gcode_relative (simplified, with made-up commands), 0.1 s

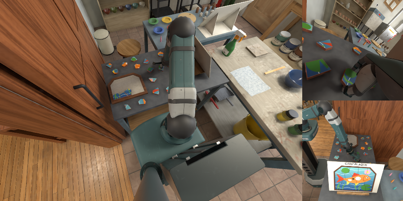R 609 -212 17, 6 10 -99, 84 -54 0, 34, tips 15 13 124, 15 80 125, 7 44 74. Base. Camera -4 149 817, 40 -17 -90, -40 -92 0

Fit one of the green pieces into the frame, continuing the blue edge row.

G91 G1 X0.0 Y0.0 Z0.0 A0.5 B-0.2 C-1.0 S31.9
M100 (thumb) 1.0 3.3 0.0
M100 (index) 1.0 -2.5 0.0
M100 (middle) 0.0 0.0 -1.1
